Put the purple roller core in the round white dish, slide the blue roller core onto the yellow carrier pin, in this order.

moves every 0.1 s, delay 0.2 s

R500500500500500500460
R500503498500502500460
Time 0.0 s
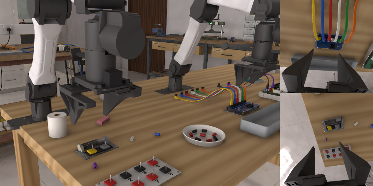C516 R474552379498600503579500561075 L591554470498600502579500561075

R501508496500506500460
R502516493499511500480
R503524491499516500500
R503530489499520500500
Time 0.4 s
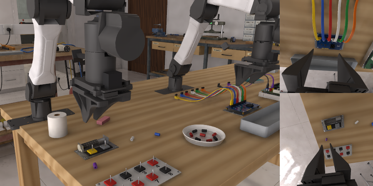C516 R474555378499600502583500555020 L591554470498600502579500561075

R504534487499523500500
R503532489499522500500
R503528491499519500500
R501521495500514500500
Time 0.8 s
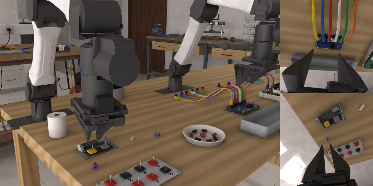C516 R476566373500600501595500530020 L591554470498600502579500561075

R500516497500510500500
R499510499500506500500
R499506500
hold
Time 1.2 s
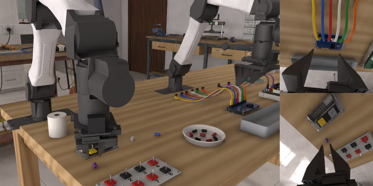C516 R477571372501600500599499517020 L591554470498600502579500561075

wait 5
R500510501501498501500
R501517501500496501500
R500518501500495501500
R501514502501495501500
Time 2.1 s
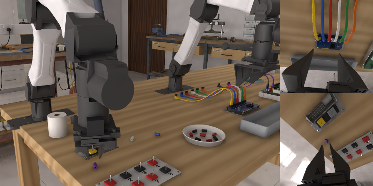C516 R477573372500600500598500518020 L591554470498600502579500561075

R501510502501496500500
R501509501
R501509501
R500509501
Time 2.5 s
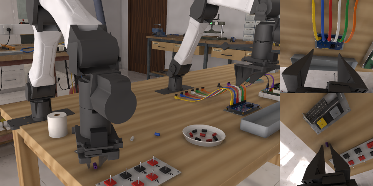C516 R477578372500600500597500523020 L591554470498600502579500561075

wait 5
R502506502500499501496
R503503502500499501480
R503502502
R502502501501500500500
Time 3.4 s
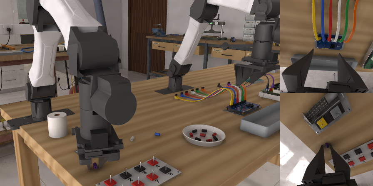C516 R477578372499600500597501524007 L591554470498600502579500561075

hold
hold
hold
R506493502500499499500
R513484507499498498500
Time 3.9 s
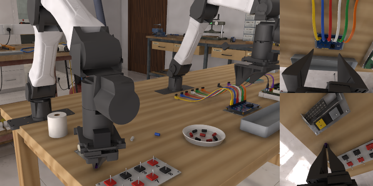C516 R477578373499600500597501524007 L591554470498600502579500561075

R526478514498496497500
R539476521497494495500
R549478525497492493500
R554481527497492492500
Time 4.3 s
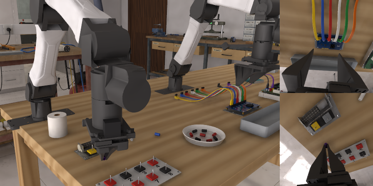C516 R486572378502600499596498529007 L591554470498600502579500561075

R556484530496492492500
R557488532496491493500
R557494532497491493500
R557498532498491493500
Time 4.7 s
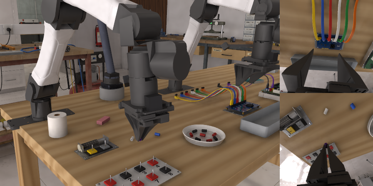C516 R507566389513599494591490540007 L591554470498600502579500561075

R558500532498491494500
R559501533497491494500
R559503532497491493500
R555506532497491493500
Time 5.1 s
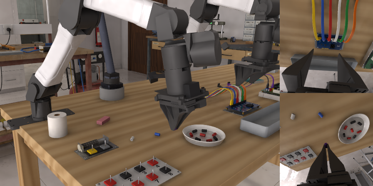C516 R528565400522597493585484550007 L591554470498600502579500561075

R549509527497492494500
R540512523498493496500
R528513517499495497500
R517513511499497498500
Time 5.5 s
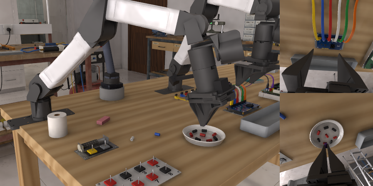C516 R547568411532595492577479560007 L591554470498600502579500561075

R508509506
hold
hold
hold
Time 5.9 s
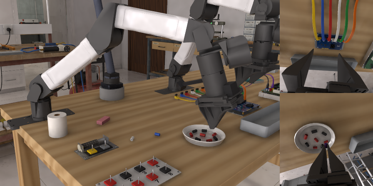C516 R551570413534594492575478562007 L591554470498600502579500561075

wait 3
R498503502
R495503504
R491504505
R492503504
R496505503
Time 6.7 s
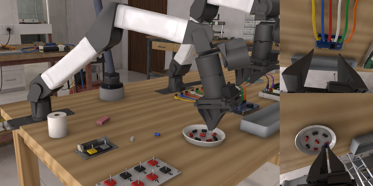C516 R550572415533594493575479562007 L591554470498600502579500561075

R500507502
R502507501
R502504501
R501505501
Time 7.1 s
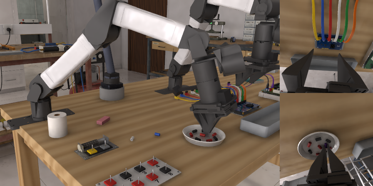C516 R548575415533594493575479562007 L591554470498600502579500561075

R500506501499501500510
R499507501500501501504
hold
hold
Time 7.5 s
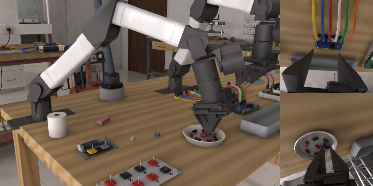C516 R550575415535593492575477562011 L591554470498600502579500561075

hold
hold
R497499500500500502500
R498491500499500501500
R500484500499500500500
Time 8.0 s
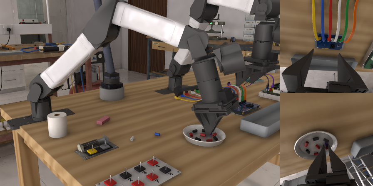C516 R550575415535593492575477562011 L591554470498600502579500561075

R499481498499500499509
R492478499495497497500
R481478500489495494500
R464481498484493492500
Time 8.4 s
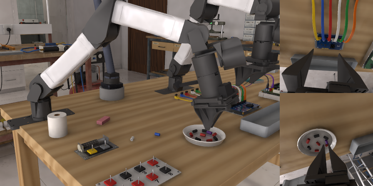C516 R549570415535593491574478563020 L591554470498600502579500561075

R452487498480491490500
R445496498478489490500
R444503498479489491500
R450509499481490493500
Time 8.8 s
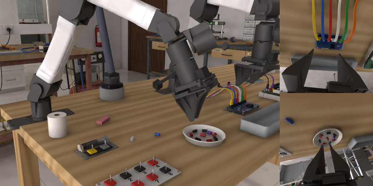C516 R533564414549583474564486575020 L591554470498600502579500561075

R458511499484492494500
R472512500488494496500
R482511500492496497500
R492506500496498498500
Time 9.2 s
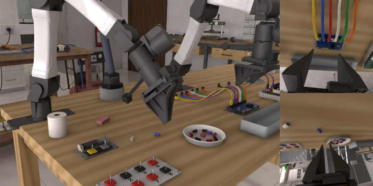C516 R517568414559572463555498583020 L591554470498600502579500561075

hold
hold
hold
hold
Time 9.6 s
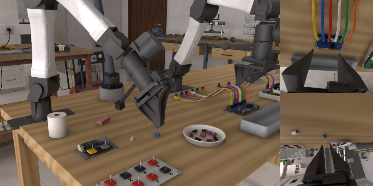C516 R515570414560570462554500584020 L591554470498600502579500561075

hold
R498508500501497499500
R497516500502495498500
R497518500503494497500
R498515499502495497500
R498511500502497498500
R498509500501498499500
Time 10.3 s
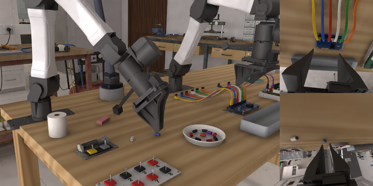C516 R515574414564569468549496587020 L591554470498600502579500561075

R499508500
R499508500
R498509500
hold
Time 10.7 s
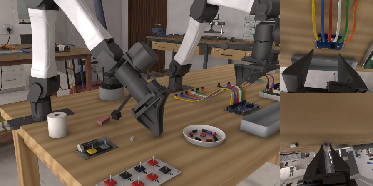C516 R515576414567568470546494588020 L591554470498600502579500561075

hold
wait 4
R492505504
R488502506
hold
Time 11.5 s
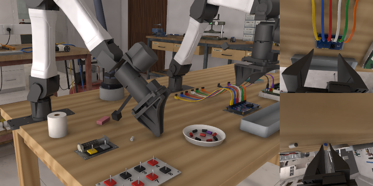C516 R515576414568567470546494588020 L591554470498600502579500561075

R493504503500500502496
hold
R497502501
hold
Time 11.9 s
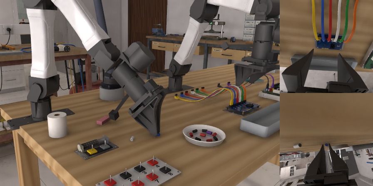C516 R513576414567568469547494588016 L591554470498600502579500561075

R497502502501500502484
hold
hold
hold
hold
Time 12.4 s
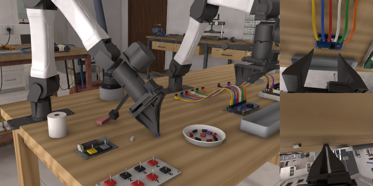C516 R513576415567568469547494588007 L591554470498600502579500561075

hold
R495497500504503502500
R493492498508506502500
R491488494513511503500
R491486490517514503500
R489485486521517503500
R486486484523519502500
